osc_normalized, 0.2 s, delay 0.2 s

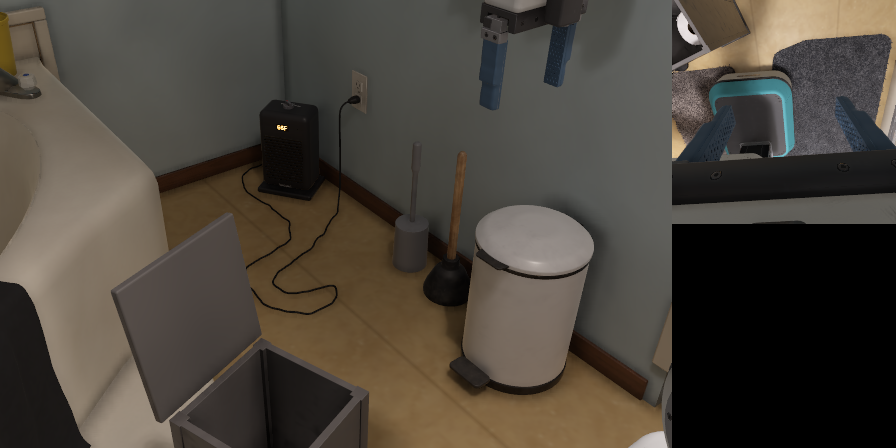R 457 -205 941, 0 0 -100, 2 -100 0, 93. Camera -17 388 1251, 67 -49 -56, -59 -81 0

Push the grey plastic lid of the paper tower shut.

[0.149, 0.233, -0.100, -0.002, 0.006, 0.047, 0.36]
